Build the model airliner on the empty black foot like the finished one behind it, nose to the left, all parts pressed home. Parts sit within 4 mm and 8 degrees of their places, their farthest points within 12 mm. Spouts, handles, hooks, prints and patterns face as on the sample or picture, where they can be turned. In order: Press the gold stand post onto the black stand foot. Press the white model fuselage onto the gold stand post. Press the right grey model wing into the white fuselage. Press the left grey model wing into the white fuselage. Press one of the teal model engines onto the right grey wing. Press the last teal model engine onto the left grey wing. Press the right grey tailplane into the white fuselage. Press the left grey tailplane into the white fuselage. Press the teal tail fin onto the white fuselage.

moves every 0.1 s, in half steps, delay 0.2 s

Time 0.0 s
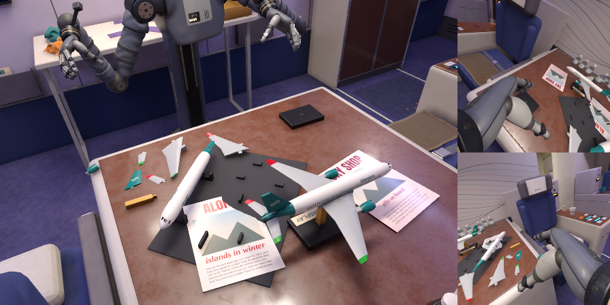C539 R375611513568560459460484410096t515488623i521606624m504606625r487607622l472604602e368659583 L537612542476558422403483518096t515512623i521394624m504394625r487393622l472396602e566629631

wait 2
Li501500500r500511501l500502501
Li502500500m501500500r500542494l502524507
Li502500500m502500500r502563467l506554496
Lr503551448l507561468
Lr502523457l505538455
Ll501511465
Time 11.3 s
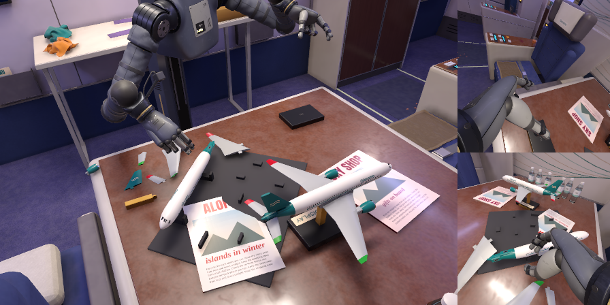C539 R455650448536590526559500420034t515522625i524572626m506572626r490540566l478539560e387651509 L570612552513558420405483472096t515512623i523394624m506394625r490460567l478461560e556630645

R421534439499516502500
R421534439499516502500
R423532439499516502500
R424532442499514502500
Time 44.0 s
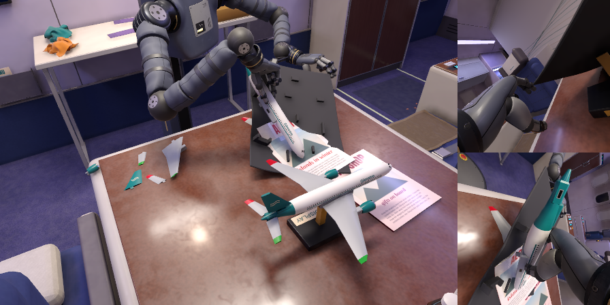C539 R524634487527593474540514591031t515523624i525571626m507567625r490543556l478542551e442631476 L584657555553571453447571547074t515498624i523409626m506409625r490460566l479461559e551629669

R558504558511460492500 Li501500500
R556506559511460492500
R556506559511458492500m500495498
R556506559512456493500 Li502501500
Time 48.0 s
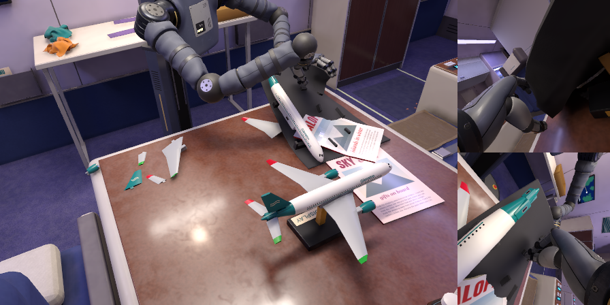C539 R557641521542589515465501594000t516547624i526546624m506548626r490542556l478542551e478627493 L584657555553570453447571546074t515498624i523409625m506409625r490460566l479461559e551629669

R500500500
Li501501501
hold
hold
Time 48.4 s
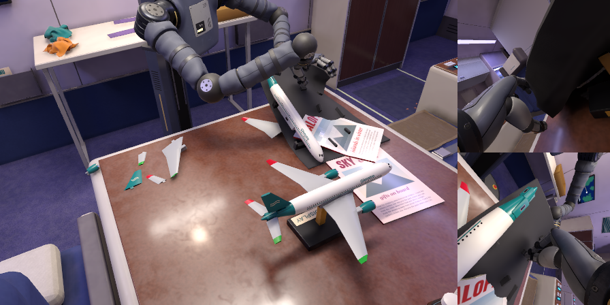C539 R557641521542589515465501594000t516547624i526546624m506548626r490543556l478542551e478627493 L584657555553570453447571546074t515498624i523409625m506409625r490460566l479461559e551629669

hold
hold
hold
hold
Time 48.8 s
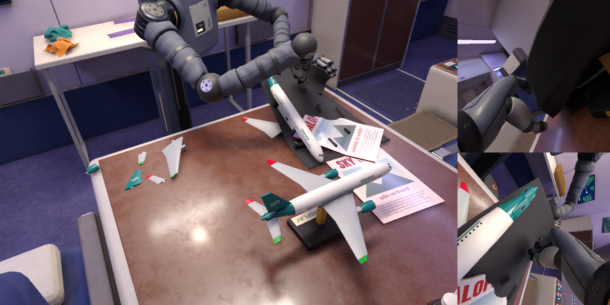C539 R557641521542589515465501594000t516547624i526546624m506548626r490543556l478542551e478627493 L584656555553570453447571546075t515498624i524408626m506409625r490460566l479461559e551629669

hold
Li501502500
hold
hold
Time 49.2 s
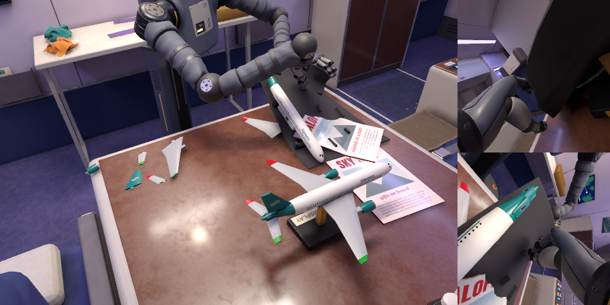C539 R557641521542589515465501594000t516547624i526546624m506548626r490543556l478542551e478627493 L584657555553570453447571546074t515498624i524409626m506409625r490460566l479461559e551629669

Li501501499
hold
hold
hold
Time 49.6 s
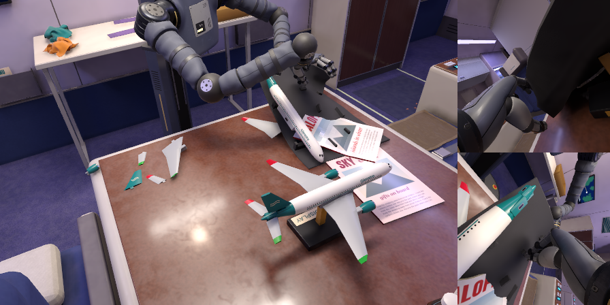C539 R557641521542589515465501594000t516547624i526546624m506548626r490543556l478542551e478627493 L584657555553570453447571546074t515498624i524409625m506409625r490460566l479461559e551629669

hold
Li501501501
hold
hold
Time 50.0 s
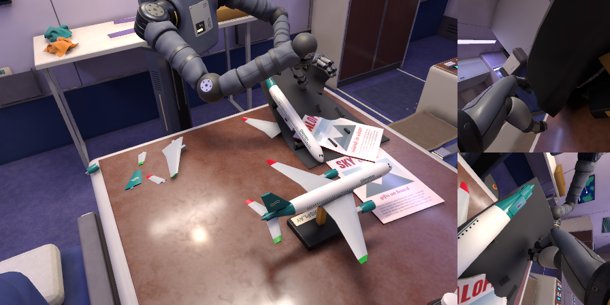C539 R557641521542589515465501594000t516547624i526546624m506548626r490543556l478542551e478627493 L584657555553570453447571546074t515498624i524409625m506409625r490460566l479461559e551629669

hold
hold
hold
hold
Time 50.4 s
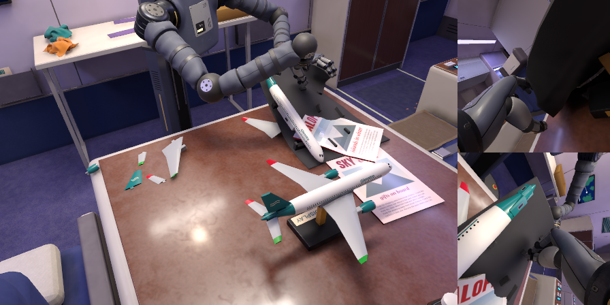C539 R557641521542589515465501594000t516547624i526546624m506548626r490543556l478542551e478627493 L584656555553570453447571546075t515498624i524408625m506409625r490460566l479461559e551629669

hold
hold
hold
Li500502500
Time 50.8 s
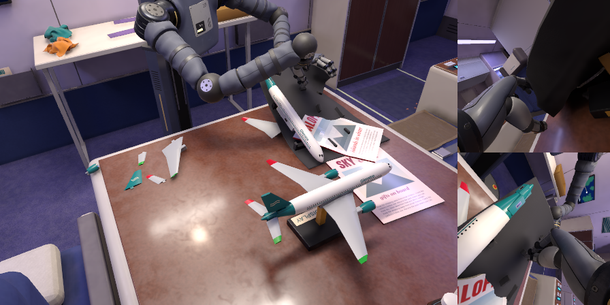C539 R557641521542589515465501594000t516547624i526546624m506548626r490543556l478542551e478627493 L584656555553570453447571546075t515498624i524408625m506409625r490460566l479461559e551629669

hold
hold
hold
hold
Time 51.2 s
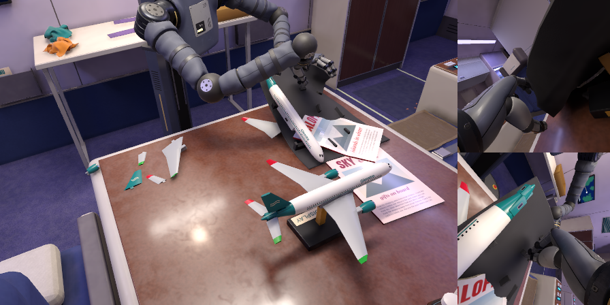C539 R557641521542589515465501594000t516547624i526546624m506548626r490543556l478542551e478627493 L584656555553570453447571546074t515498624i524409625m506409625r490460566l479461559e551629669

Li501501501
hold
hold
hold
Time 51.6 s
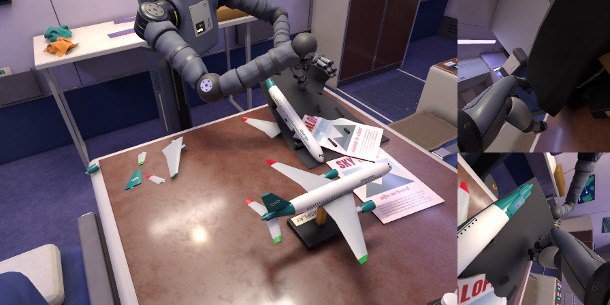C539 R557641521542589515465501594000t516548624i526546624m506548626r490543556l478542551e478627493 L584656555553570453447571546074t515498624i524409625m506409625r490460566l479461559e551629669

hold
hold
Li501502500
hold
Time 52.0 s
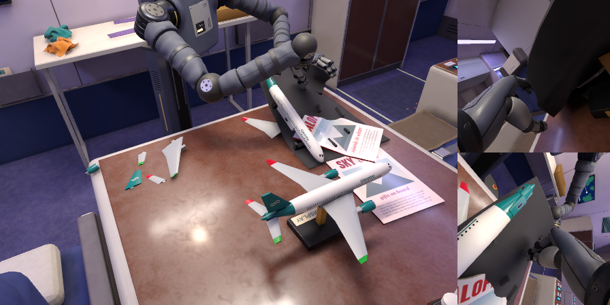C539 R557641521542589515465501594000t516548624i526546624m506548626r490543556l478542551e478627493 L584656555553570453447571546074t515498624i524409626m506409625r490460566l479461559e551629669

Li500502499
hold
hold
hold
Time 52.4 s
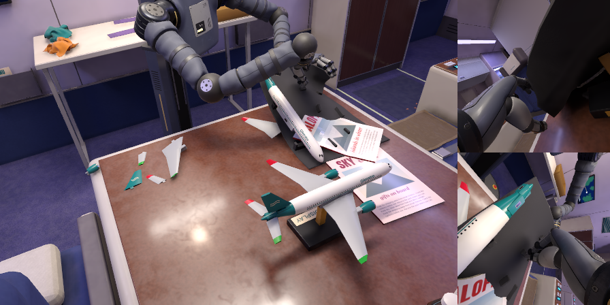C539 R557641521542589515465501594000t516548624i526546624m506548626r490543556l478542551e478627493 L584656555553570453447571546074t515498624i524409626m506409625r490460566l479461559e551629669

Li501500500
hold
Li501500501
hold
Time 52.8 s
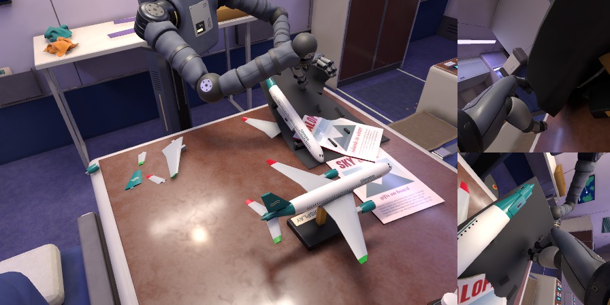C539 R557641521542589515465501594000t516548624i526546624m506548626r490543556l478542551e478627493 L584657555553570453447571546074t515498624i523409625m506409625r490460566l479461559e551629669

hold
Li501502500
hold
Li501502500
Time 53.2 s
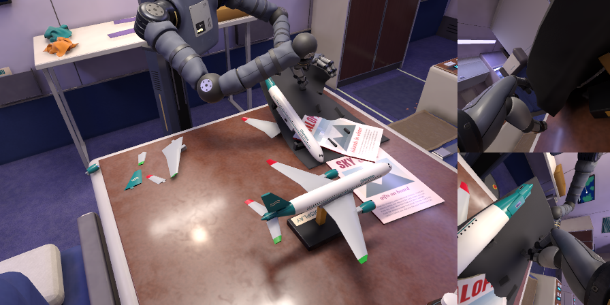C539 R557641521542589515465501594000t516548624i526546624m506548626r490543556l478542551e478627493 L584656555553570453447571546075t515498624i523408625m506409625r490460566l479461559e551629669

hold
hold
Li501502501
hold
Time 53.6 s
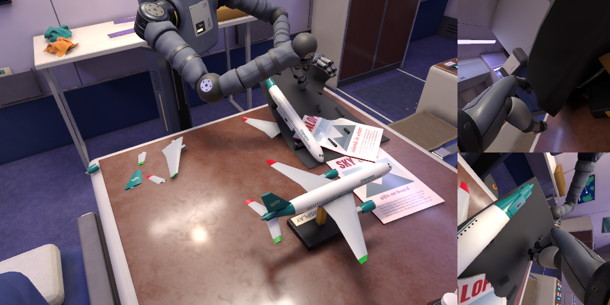C539 R557641521542589515465501594000t516548624i526546624m506548626r490543556l478542551e478627493 L584656555553570453447571546075t515498624i524408625m506409625r490460566l479461559e551629669

hold
Li501502500
hold
hold
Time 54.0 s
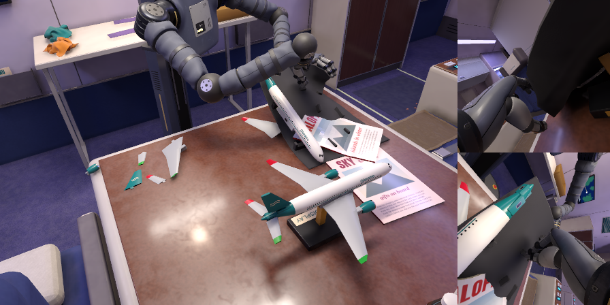C539 R557641521542589515465501594000t516548624i526546624m506548626r490543556l478542551e478627493 L584656555553570453447571546074t515498624i524409626m506409625r490460566l479461559e551629669

hold
hold
hold
hold
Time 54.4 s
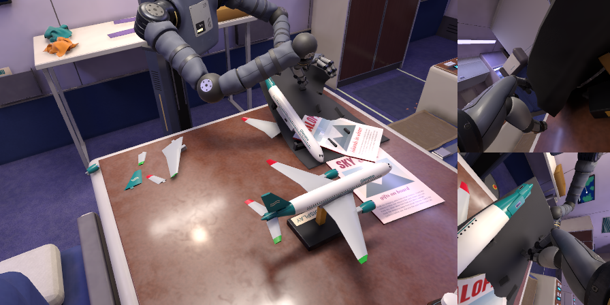C539 R557641521542589515465501594000t516548624i526546624m506548626r490543556l478542551e478627493 L584656555553570453447571546074t515498624i524409626m506409625r490460566l479461559e551629669

hold
Li500501499
hold
hold
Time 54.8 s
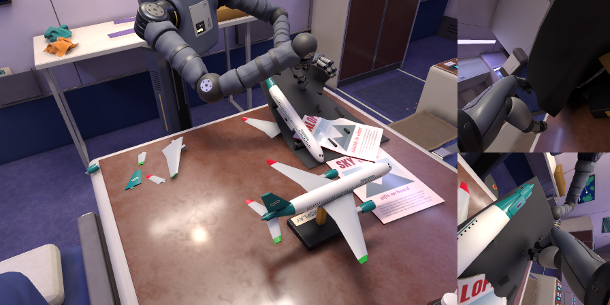C539 R557641521542589515465501594000t516548624i526546624m506548626r490543556l478542551e478627493 L584656555553570453447571546074t515498624i524409626m506409625r490460566l479461559e551629669

hold
Li501501501
hold
Li501501501
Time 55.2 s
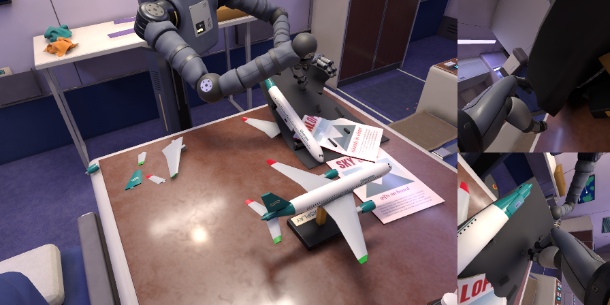C539 R557641521542589515465501594000t516548624i526546624m506548626r490543556l478542551e478627493 L584656555553570453447571546074t515498624i523409625m506409625r490460566l479461559e551629669

hold
hold
hold
hold
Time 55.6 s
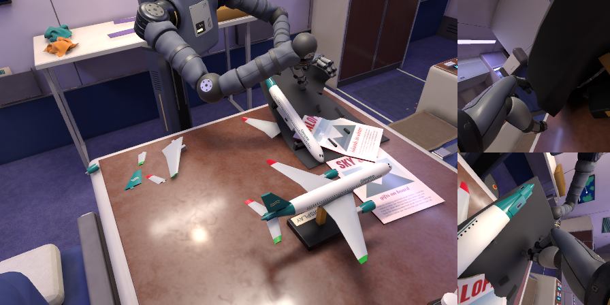C539 R557641521542589515465501594000t516548624i526546624m506548626r490543556l478542551e478627493 L584656555553570453447571546075t515498624i524408625m506409625r490460566l479461559e551629669

hold
hold
Li501502500
hold
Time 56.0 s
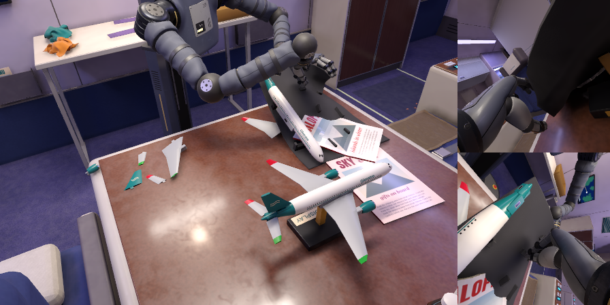C539 R557641521542589515465501594000t516548624i526546624m506548626r490543556l478542551e478627493 L584656555553570453447571546075t515498624i524408625m506409625r490460566l479461559e551629669

hold
hold
hold
hold
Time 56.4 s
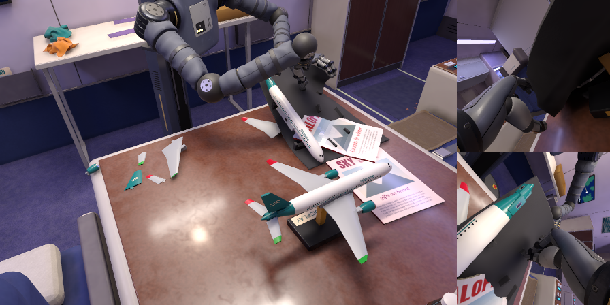C539 R557641521542589515465501594000t516548624i526546624m506548626r490543556l478542551e478627493 L584656555553570453447571546074t515498624i524409625m506409625r490460566l479461559e551629669

hold
Li500501500
hold
hold
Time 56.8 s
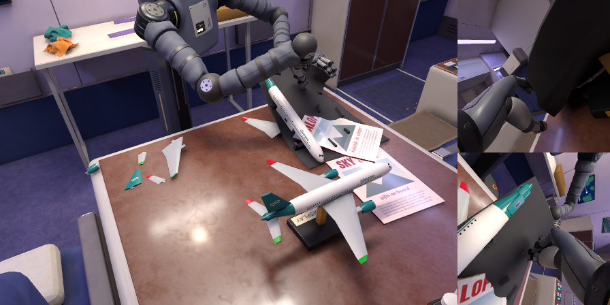C539 R557641521542589515465501594000t516548624i526546624m506548626r490543556l478542551e478627493 L584656555553570453447571546074t515498624i524409625m506409625r490460566l479461559e551629669

hold
hold
hold
hold
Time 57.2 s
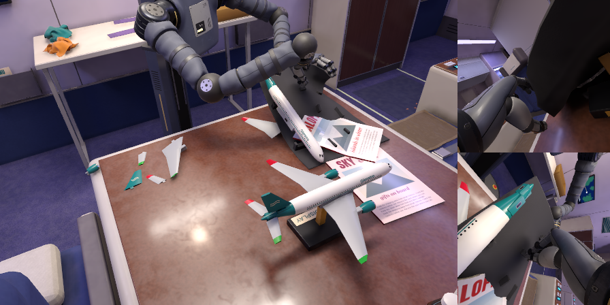C539 R557641521542589515465501594000t516548624i526546624m506548626r490543556l478542551e478627493 L584656555553570453447571546074t515498624i523409625m506409625r490460566l479461559e551629669

Li501501501
hold
hold
Li501502500
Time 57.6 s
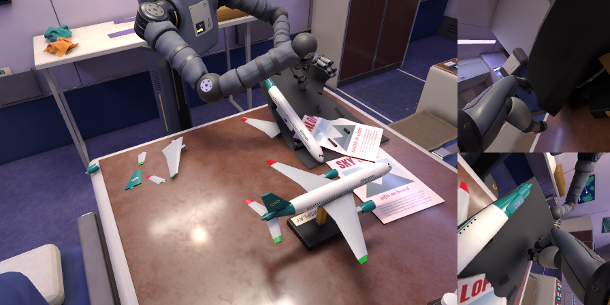C539 R557641521542589515465501594000t516548624i526546624m506548626r490543556l478542551e478627493 L584656555553570453447571546075t515498624i523408625m506409625r490460566l479461559e551629669

hold
Li501502500
hold
hold
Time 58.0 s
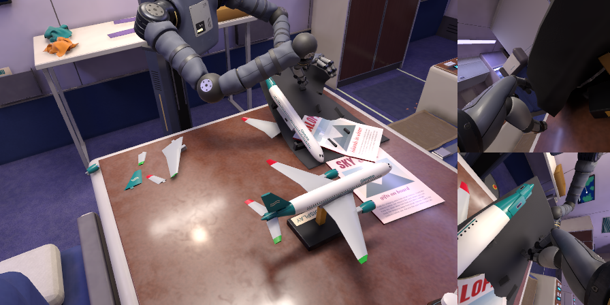C539 R557641521542589515465501594000t516548624i526546624m506548626r490543556l478542551e478627493 L584656555553570453447571546074t515498624i524409626m506409625r490460566l479461559e551629669

hold
hold
hold
hold
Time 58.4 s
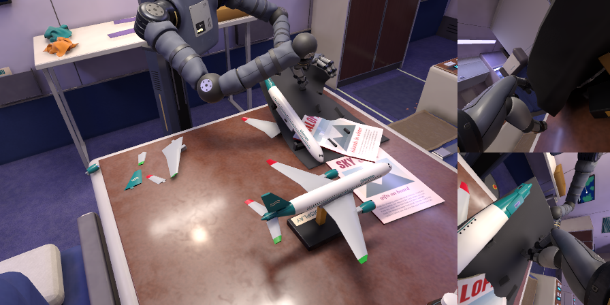C539 R557641521542589515465501594000t516548624i526546624m506548626r490543556l478542551e478627493 L584656555553570453447571546074t515498624i524409626m506409625r490460566l479461559e551629669

hold
Li501501500
hold
hold
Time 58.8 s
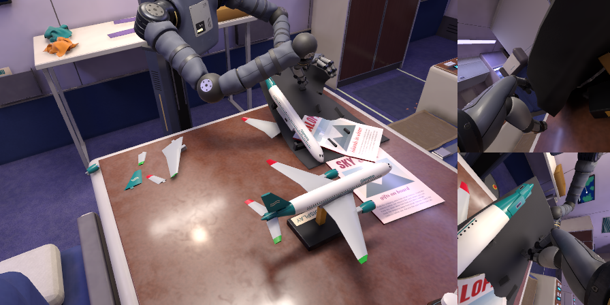C539 R557641521542589515465501594000t516548624i526546624m506548626r490543556l478542551e478627493 L584656555553570453447571546074t515498624i524409626m506409625r490460566l479461559e551629669

hold
hold
hold
Li500502500
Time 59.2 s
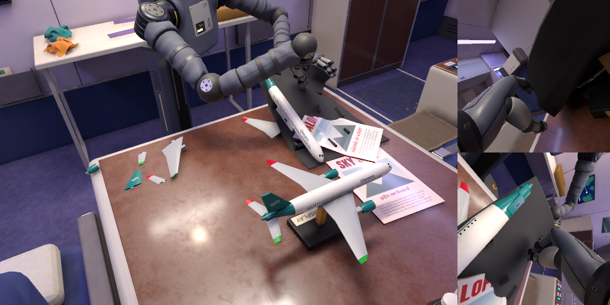C539 R557641521542589515465501594000t516548624i526546624m506548626r490543556l478542551e478627493 L584656555553570453447571546074t515498624i524409625m506409625r490460566l479461559e551629669

hold
hold
hold
hold
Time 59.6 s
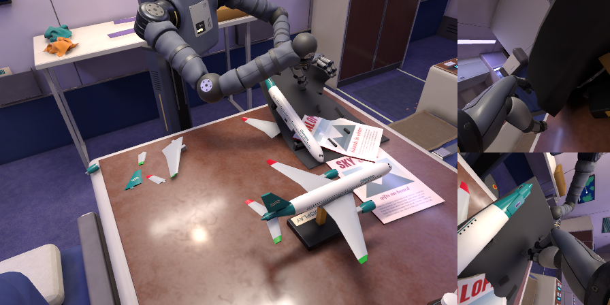C539 R557641521542589515465501594000t516548624i526546624m506548626r490543556l478542551e478627493 L584656555553570453447571546074t515498624i524409625m506409625r490460566l479461559e551629669

Li501501500
hold
Li501500500
hold
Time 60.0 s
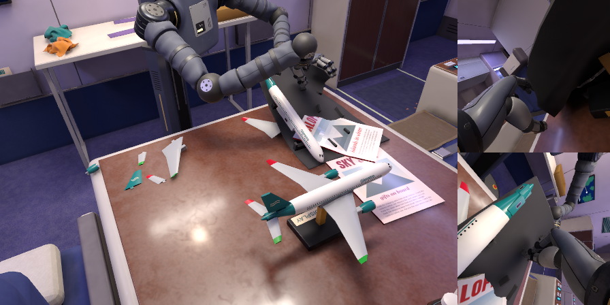C539 R557641521542589515465501594000t516548624i526546624m506548626r490543556l478542551e478627493 L584656555553570453447571546074t515498624i523409625m506409625r490460566l479461559e551629669

hold
hold
hold
hold
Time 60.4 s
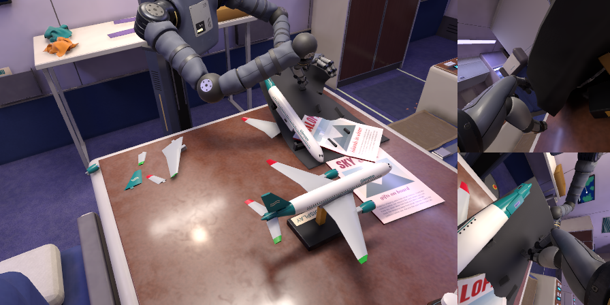C539 R557641521542589515465501594000t516548624i526546624m506548626r490543556l478542551e478627493 L584656555553570453447571546075t515498624i524408625m506409625r490460566l479461559e551629669

hold
Li501502500
hold
hold
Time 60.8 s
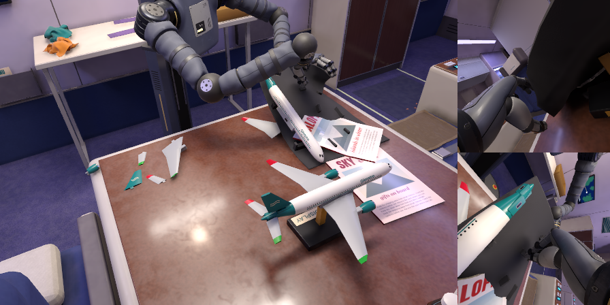C539 R557641521542589515465501594000t516548624i526546624m506548626r490543556l478542551e478627493 L584656555553570453447571546075t515498624i524408625m506409625r490460566l479461559e551629669

hold
hold
hold
Li500501501
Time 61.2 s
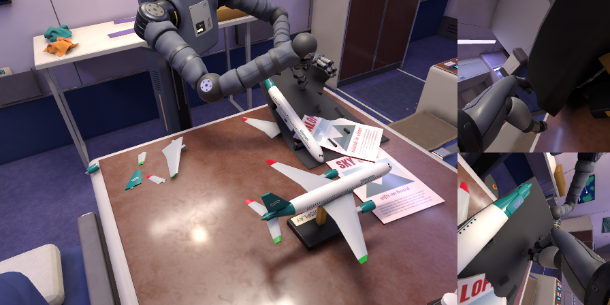C539 R557641521542589515465501594000t516548624i526546624m506548626r490543556l478542551e478627493 L584656555553570453447571546074t515498624i524409625m506409625r490460566l479461559e551629669

hold
hold
hold
hold
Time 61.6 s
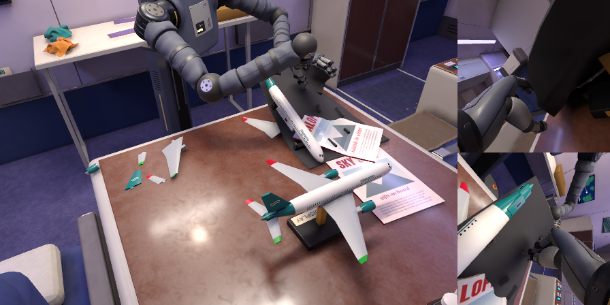C539 R557641521542589515465501594000t516548624i526546624m506548626r490543556l478542551e478627493 L584656555553570453447571546075t515498624i524408626m506409625r490460566l479461559e551629669

hold
hold
hold
Li501502500
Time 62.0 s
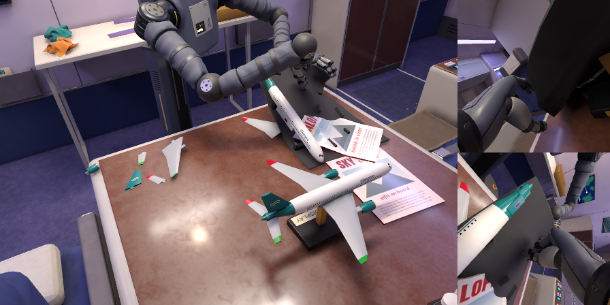C539 R557641521542589515465501594000t516548624i526546624m506548626r490543556l478542551e478627493 L584656555553570453447571546074t515498624i523409626m506409625r490460566l479461559e551629669

hold
hold
hold
hold
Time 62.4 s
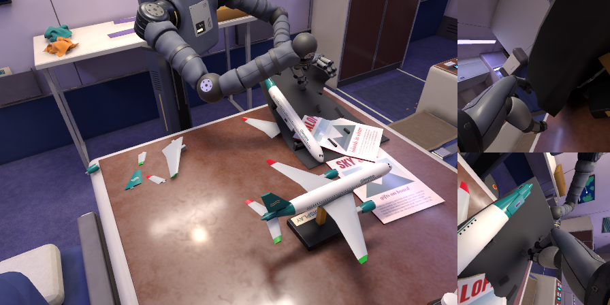C539 R557641521542589515465501594000t516548624i526546624m506548626r490543556l478542551e478627493 L584656555553570453447571546074t515498624i523409626m506409625r490460566l479461559e551629669

Li501501499
hold
Li501500500
hold
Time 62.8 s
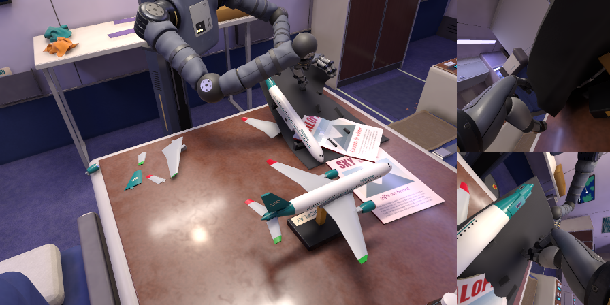C539 R557641521542589515465501594000t516548624i526546624m506548626r490543556l478542551e478627493 L584656555553570453447571546074t515498624i524409625m506409625r490460566l479461559e551629669

hold
hold
hold
Li501502500
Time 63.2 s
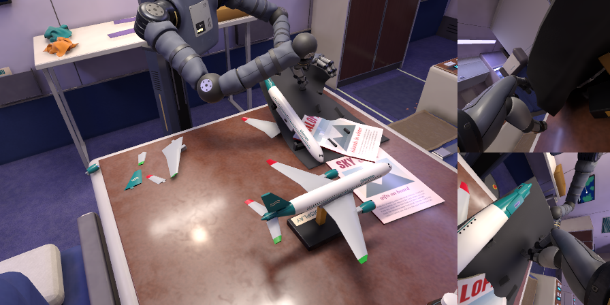C539 R557641521542589515465501594000t516548624i526546624m506548626r490543556l478542551e478627493 L584656555553570453447571546075t515498624i524408625m506409625r490460566l479461559e551629669

hold
hold
Li501502501
hold
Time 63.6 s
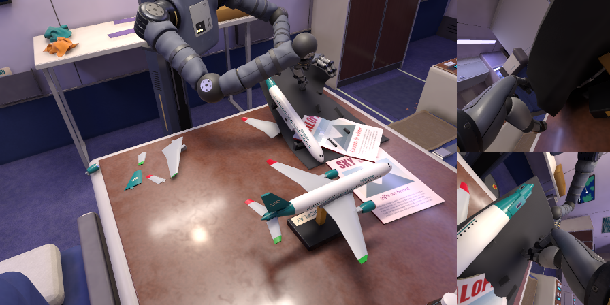C539 R557641521542589515465501594000t516548624i526546624m506548626r490543556l478542551e478627493 L584656555553570453447571546075t515498624i524408625m506409625r490460566l479461559e551629669

hold
Li500502500
hold
hold
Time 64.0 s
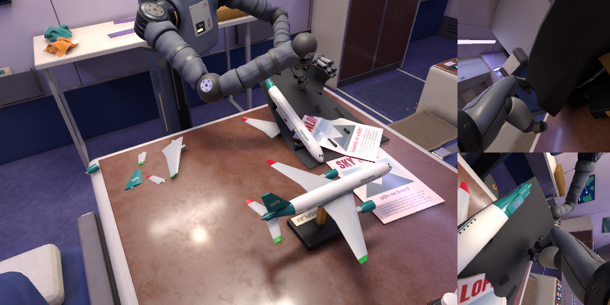C539 R557641521542589515465501594000t516548624i526546624m506548626r490543556l478542551e478627493 L584656555553570453447571546074t515498624i524409626m506409625r490460566l479461559e551629669

hold
hold
hold
Li501501500
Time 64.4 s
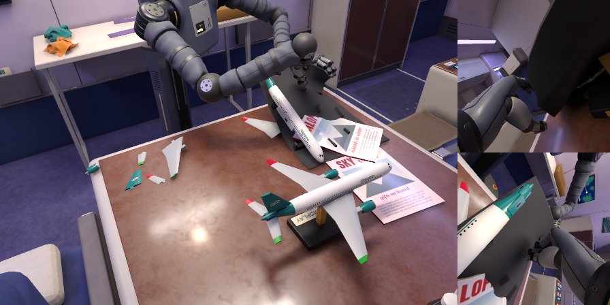C539 R557641521542589515465501594000t516548624i526546624m506548626r490543556l478542551e478627493 L584656555553570453447571546074t515498624i524409625m506409625r490460566l479461559e551629669

hold
Li501500500
hold
hold
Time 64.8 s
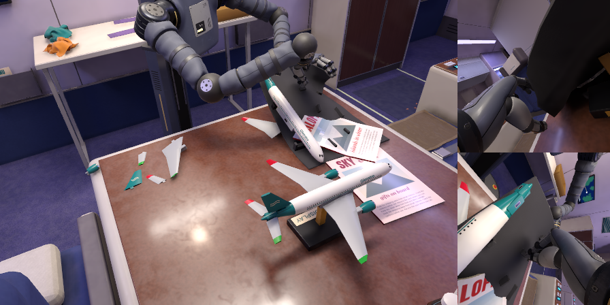C539 R557641521542589515465501594000t516548624i526546624m506548626r490543556l478542551e478627493 L584656555553570453447571546074t515498624i524409625m506409625r490460566l479461559e551629669

hold
hold
hold
hold
